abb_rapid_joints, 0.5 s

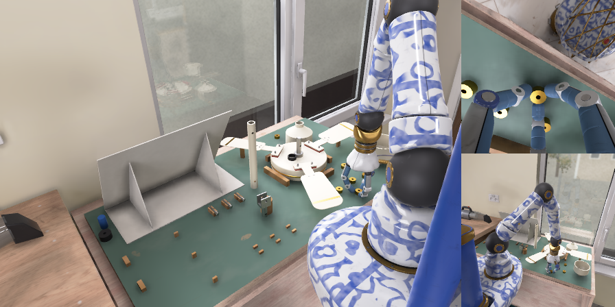R joints 46 38 4 126 -9 17 -123, 327 -240 40, -1 0 -100, 0 100 0, 20, tips 0 -18 146, 16 9 146, -16 9 146. Torso joints 568. Base. Camera -174 554 733, 72 -47 -52, -58 -81 -8
MoveAbsJ [45.5,37.8,4.2,126.0,-9.3,16.8,-123.5], vmax, fine, tool0;
g_MoveTo 20.3;
Set_thumb [0.0,-18.0,146.3];
Set_index [15.8,9.3,146.4];
Set_middle [-15.6,9.2,146.5];
Set_torso [567.8];
Set_base [0.0,0.0,0.0];

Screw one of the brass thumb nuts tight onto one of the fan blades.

g_MoveTo 1.3;
Set_thumb [0.0,-9.6,143.4];
Set_index [6.6,3.8,142.1];
Set_middle [-5.0,3.0,141.2];
Set_base [-0.1,-0.1,0.0];
